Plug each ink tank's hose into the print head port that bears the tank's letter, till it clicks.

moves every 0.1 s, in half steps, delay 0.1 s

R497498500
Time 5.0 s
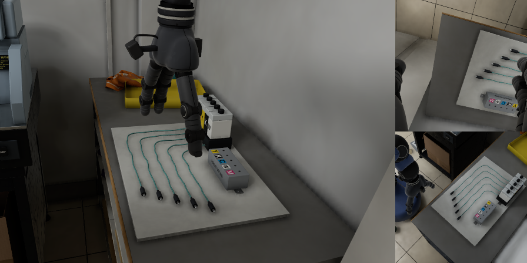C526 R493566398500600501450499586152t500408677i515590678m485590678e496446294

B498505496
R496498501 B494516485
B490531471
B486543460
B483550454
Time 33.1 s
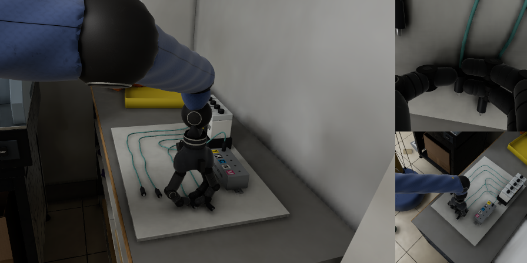C526 R507649448502600496588501547006t500484658i515510658m485513660e474521358

R500472500520510499500
R499462504527514499500
R503452509532516500500
R506448516534516499500
R512448522537516498500
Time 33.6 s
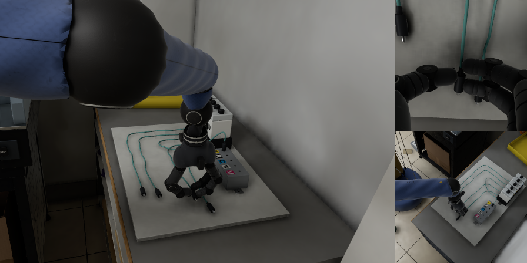C526 R508640450504599517593490536006t500484658i515510659m485513660e477519339

R514452529536516500500e505518421
R517456533536516500500
R518460538537516498500
R519466537537518498500
R521466541537518498500
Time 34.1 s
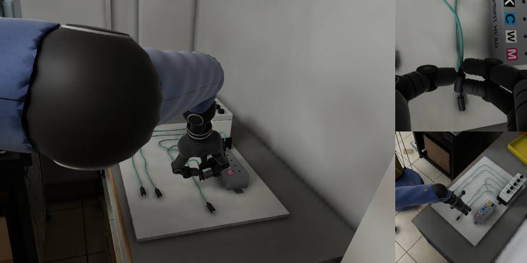C526 R513628459510588545597480517006t500484658i515510659m485513660e478524319

R521472543537516498500e491550456
R522476546537516496500
R523480549537516496500
R523484549537518498500
R524486547537518498500
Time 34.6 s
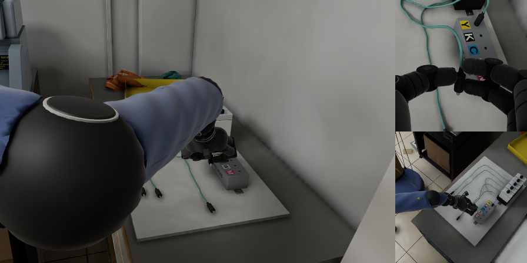C526 R520621471520570568597477495006t500484658i515510659m485513660e476536309

R524490550538518497500e481574492
R525494553538516497500
R525498553537516496500
R523504552537518496500
R524508550538518497500e468590529
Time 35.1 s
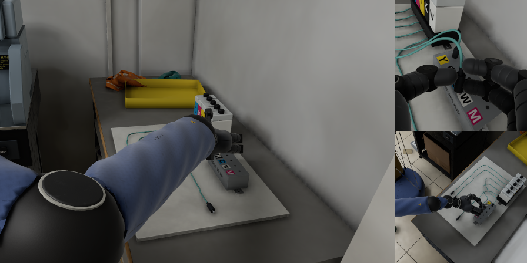C526 R529620485534543584594482472006t500484658i515510659m485513660e470559310

R521514548538518497500e464592539
R520516545538520497500e460594545
R515520539537520496500
R512518529537518496500
R505514521531516497500
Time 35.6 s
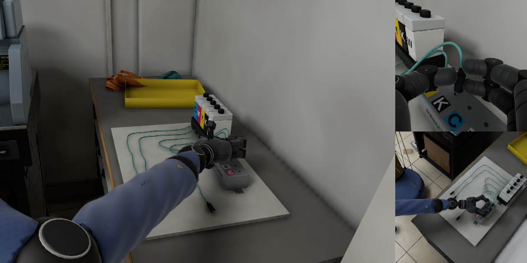C526 R534623495546518587589491455006t500484658i515510659m485514660e463576318

R501512513524512497500
R500506507514508497500
R498502503
hold
hold
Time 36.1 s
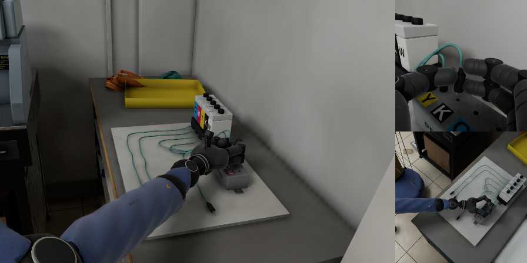C526 R536625497552506585585497448006t500484658i515510659m485513660e456589324

hold
hold
R498496503
hold
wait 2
R498498499499500497500
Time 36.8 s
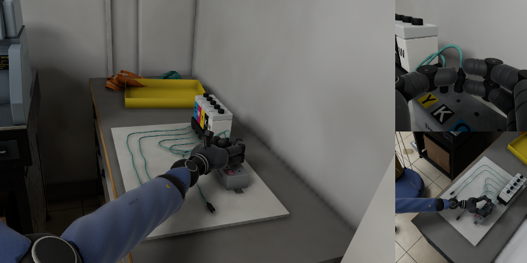C526 R536625497553506585585497448006t500484658i515510659m485513660e456589325

R497502498499500494500
R495506497499500494500
R495506497
R498506499e500498507
R497504501
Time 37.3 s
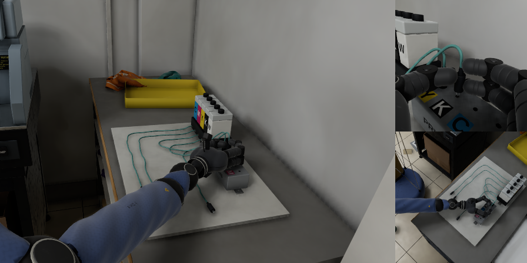C526 R535627496553505585585494448006t500484658i515510659m485513660e455589325

R496502502
R496504502
R497506501
R497506501
R497496501
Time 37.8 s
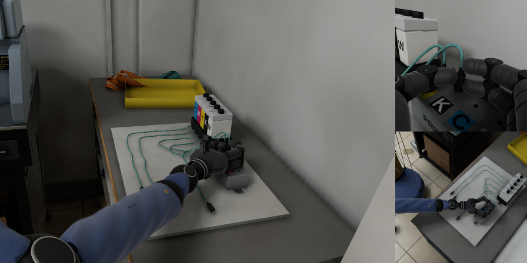C526 R535628496553504585585494447006t500484658i515510659m485513660e455589325

hold
hold
hold
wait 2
R497500501t500507497i500494498m500494497
R497502501t500510495i500491496m500491496
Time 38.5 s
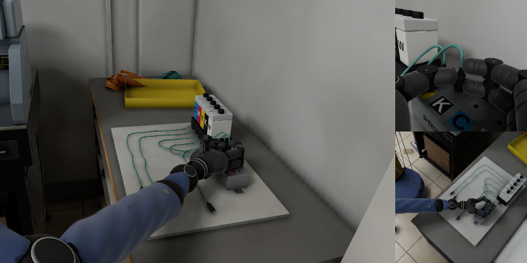C526 R535628496553504585585494448005t500484658i515510659m485513660e455589325

R496506499t500511494m500490495
R496510499t500511494i500490495m500490495
R496514499t500511494
R497518501
R497522501m500489495
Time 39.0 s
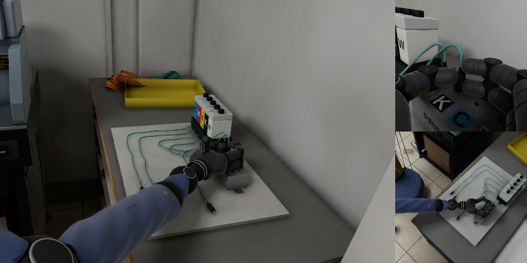C526 R535629496553504585585494448004t500485658i515510660m485513660e455590325

R497524501
hold
hold
R497508501
R497502501
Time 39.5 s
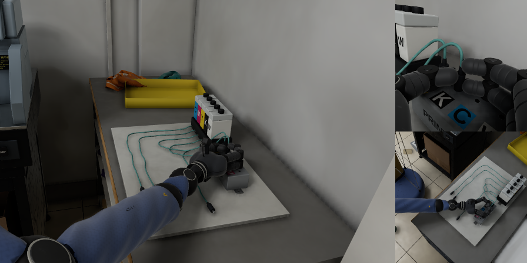C526 R535630496553504585585494448004t500485658i515510660m485512660e454591326

R497500501
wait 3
R497498501
R497496501
hold
hold
R497494501
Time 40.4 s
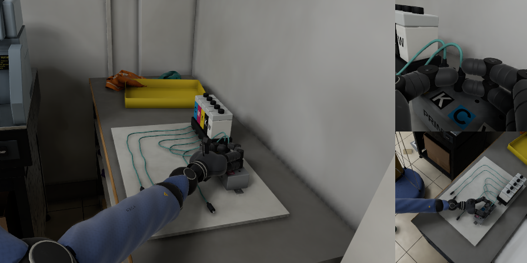C526 R535630496553504585585494448004t500485658i515509660m485512660e454591325

Re504492505
R497496501e499502504
hold
hold
hold
hold
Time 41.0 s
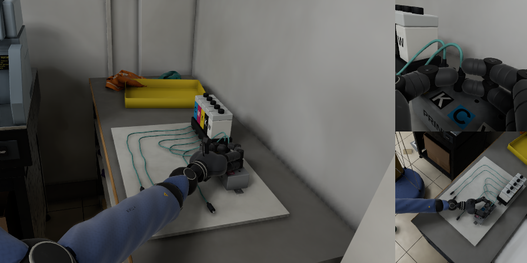C526 R535630496553504585585494447004t500485658i515509660m485512660e454591325

hold
Rt500512493i500490495
Rt500508495i500495496m500493495
Rt500499499i500504499m500502498
Rt500493500i500511500m500508499
Rt500492501i500512501m500509500
Rt500493501i500509501m500508501
Rt500497500i500504500m500504500
Rm500501500
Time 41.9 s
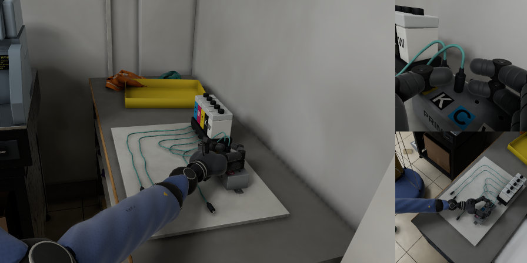C526 R535629496553504585585494447023t500477659i515522660m485522660e454591325

hold
R493494496494498501500
R489490488487494501500
R481484478480490501500
R475480473474488502500
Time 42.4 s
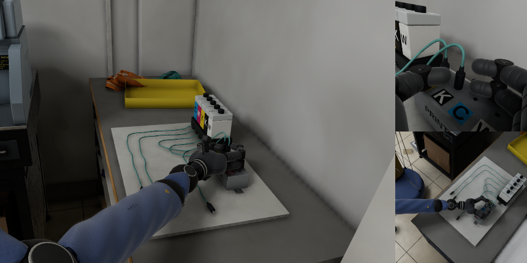C526 R534629494551510586586492450024t500476658i515522660m485522660e456589322

R466478465469486503500
R455478463464484503500e542418449
R449480461463484504500e540412455
R448480463463482504500e535416466
R447484464463482504500e531420475
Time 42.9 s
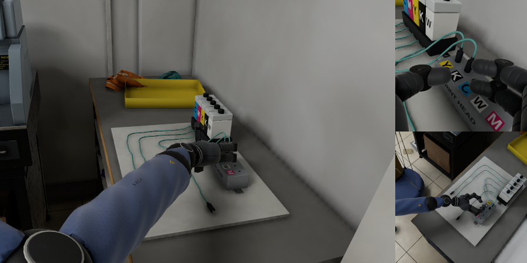C526 R523625485540535585592482464024t500476658i515522660m485522660e465571308

R449484465463482504500e531422487
R446486466462482506500e528422497
R445488468462484506500e526424508
R445488468462484503500e524426518
R444492469462484503500e522432529
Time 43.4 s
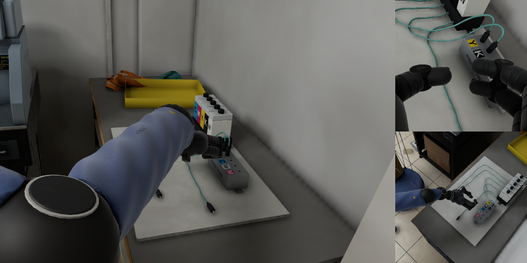C526 R507622474526564573596476487024t500476658i515522660m485522660e473549304

R444492469462484506500e520430538
R442496471462484506500e519432544
R441496473461484505500e516434554
R440500474461484505500e514440562
R443502474462484503500e510446564
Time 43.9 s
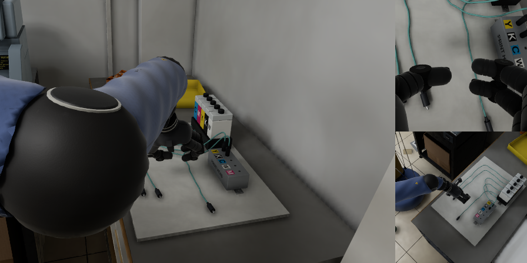C526 R494622466515582554597478506024t500476658i515522660m485522660e477535311

R443504474463484504500e506452569
R443508474462484506500e504456577
R442514475461484505500e501460585
R447518482462484503500
R453526483462484503500
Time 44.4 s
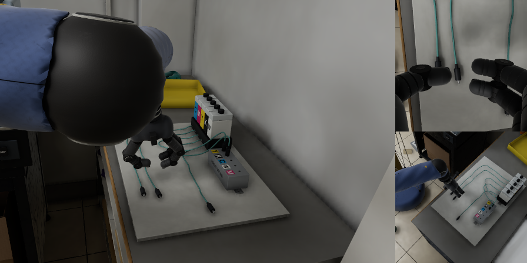C526 R479626459506596528596486525024t500476658i515522660m485522660e478523327

R463528490462486503500
R475530495463486504500e482466613
R484522502469488503500e480454609
R493512503474490502500
R496506502
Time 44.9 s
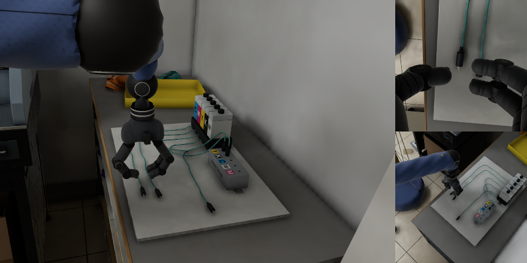C526 R472634456502600499592499539024t500476658i515522660m485522660e475515352

Re491480528
R498498499498500499500e496478517
hold
hold
hold
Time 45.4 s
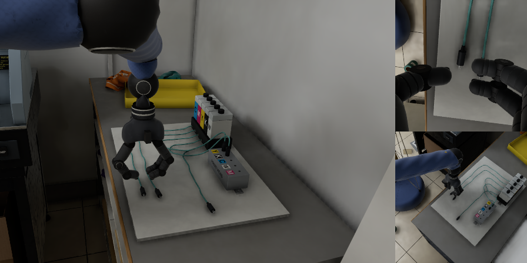C526 R472634456501600495591501541024t500476658i515522660m485522660e473510359

hold
R494512508500498500500
R490526515
R490544515500496500500
R492552512
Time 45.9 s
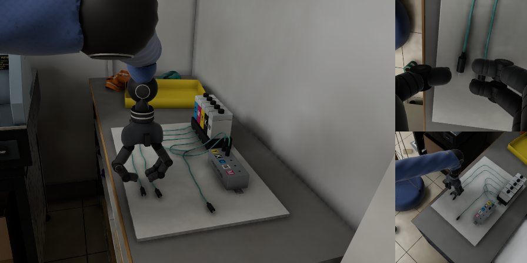C526 R471638458501600495591501542024t500476658i515522660m485522660e473513361

R495546504501498498500
R497530501
R498520499
R497516501e497508508
Re498506506
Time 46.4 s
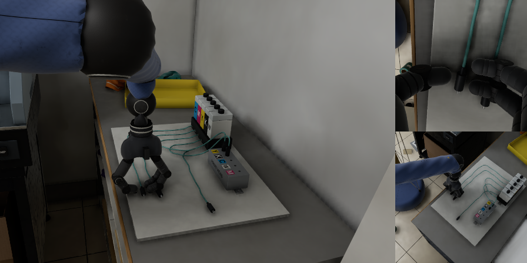C526 R471648458502600495590500543023t500476658i515522660m485521659e472520363

Rt500505501i500496501m500498502
Ri500496501m500497501
Rt500505500m500496501
Rt500504500i500496501m500496501
Ri500496501m500496501
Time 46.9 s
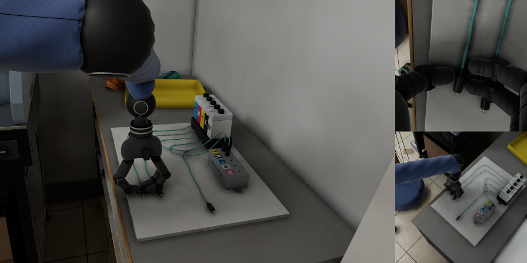C526 R471648459503600496590500543014t500481658i515518659m485517660e472519364

Rt500503500i500496501m500495500
Rt500503500i500496501m500495500
Rt500498500i500496501m500501500
Ri500496501m500501500
Ri500496501
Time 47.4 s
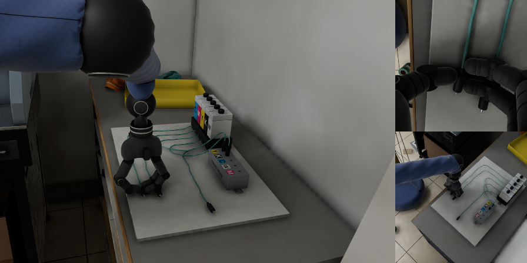C526 R471648459502600496590500543008t500483659i515513659m485514660e472519364

Ri500496501
Ri500496501
Ri500496501
Rt500501500i500501501m500499500
Rt500504499i500499500m500497499
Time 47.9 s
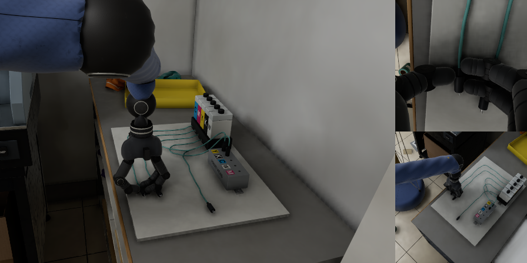C526 R471648459502600496590500543008t500481658i515508660m485515660e472519364

Rt500506498i500498499m500496498
Rt500507497i500496498m500495497
Rm500495498
hold
hold
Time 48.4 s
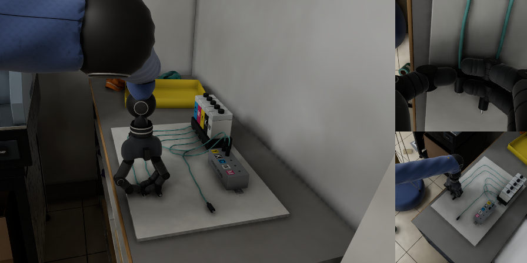C526 R471649459502600496590500543006t500483658i515509659m485514660e472520364

R497494498504502501500
R497484498512506501500
R504470498520510499500
R511456502527512499500t500504498i500497499m500496498
R523448506532514500500e521496404
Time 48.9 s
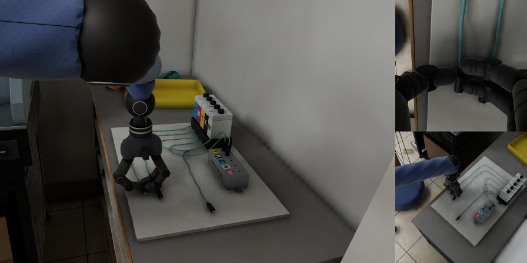C526 R472645458503600506592495538006t500483658i515509659m485513660e474519355

R532444510534516499500t500505498e518498401
R542448513534516499500i500496498
R547454517534516499500t500506498i500495498m500495498
R551460517536516497500t500506497
R554464520536516497500e501532412
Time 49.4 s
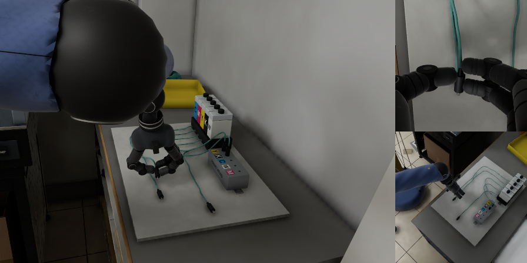C526 R483631462507594534596485521005t500484658i515509660m485514660e478520331

R556468521537516498500t500506497i500494497m500494497e498540421
R556472524537516498500e495546429
R558476522537516496500e492552437
R558478522537516496500e489556437
R560482526538518497500e487562448
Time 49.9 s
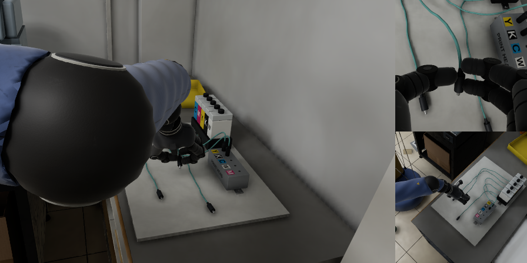C526 R499624468516579560598479501005t500484658i515509660m485513660e478528313

R560486526537518498500e485566458
R559488527537516496500e482572469
R559490530537516496500e476592472
R559496530537516496500e469610482
R559500530538518497500e468602493
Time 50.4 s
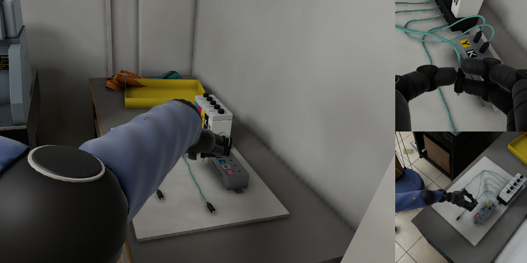C526 R516620476528557578596480480005t500484658i515509660m485513660e474545303

R560502533538518497500
R558504536537518496500
R552514537537518496500
R546516536538518494500e465588541
R534520532538518494500
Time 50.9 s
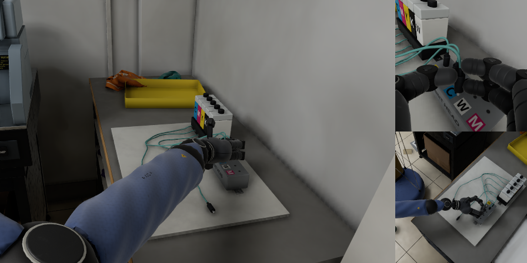C526 R533622485542527586591489459005t500484658i515509660m485513660e465571309

R524520528537518496500
R513518521529516496500
R504514515522512496500
R499506509514508497500
hold
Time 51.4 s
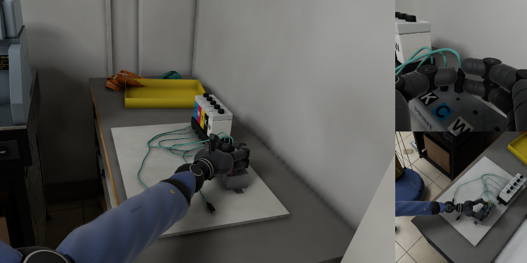C526 R538625489552507585586498448005t500484658i515509660m485513660e457586316

Ri500495498m500495498
Rt500505498i500496498m500496498
hold
hold
hold
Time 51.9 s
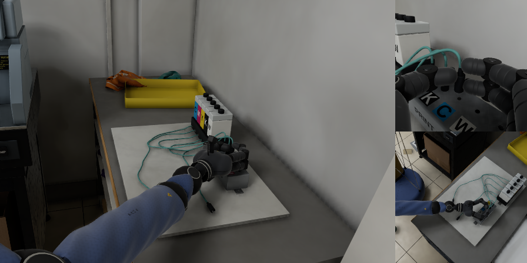C526 R538626489553506585585498447005t500484659i515509661m485513660e456588318

R498498499501500498500
R498500496
R498502496503500499500
R497504501
R496506502
R497504501e502498508
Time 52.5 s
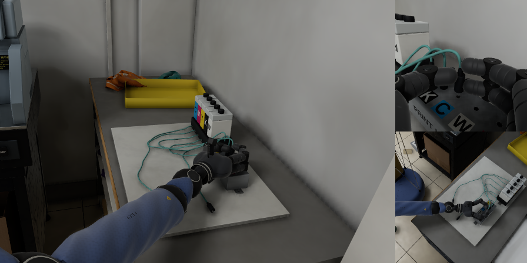C526 R538626489553504585585498447005t500484659i515509661m485513660e455589318

R497504501
R497504501
R496506502
R497498501t500506497i500495497m500495497
R497496501
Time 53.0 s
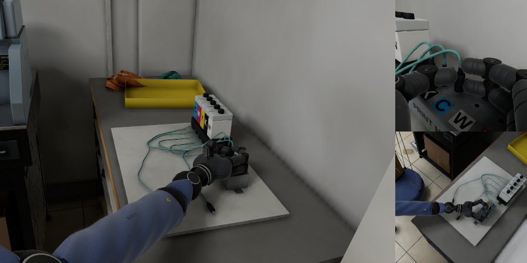C526 R538628489553504585585498447005t500484659i515509661m485514660e455589318

hold
hold
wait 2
R497500501t500505498m500495498
R497502501t500507496i500494497m500493497
R496506499t500509495i500492496m500492496
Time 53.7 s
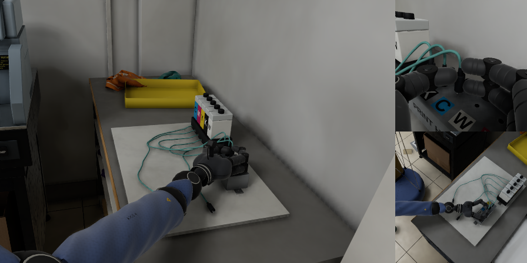C526 R538628489553504585585498447005t500484659i515509660m485513660e455589318

R496512499t500511494i500491495m500491495
R497516501t500512494i500490495m500490495
R497518501t500512493i500490494
R497520501
R497524501m500489494
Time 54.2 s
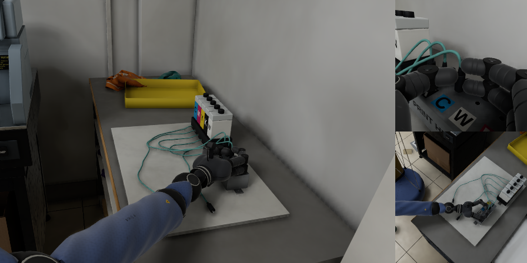C526 R538629489553504585585498447004t500485658i515509660m485513660e454590319

hold
hold
R496508499
R496502499
hold
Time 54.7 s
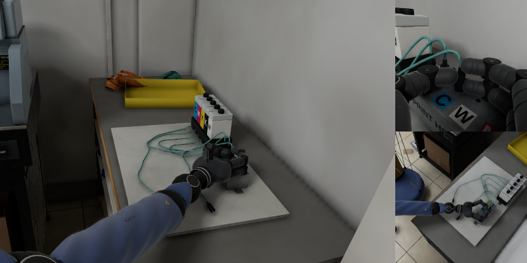C526 R538630489553504585585498447004t500485658i515509660m485513660e454591319

hold
R496500499
R496496499
R497496501
hold
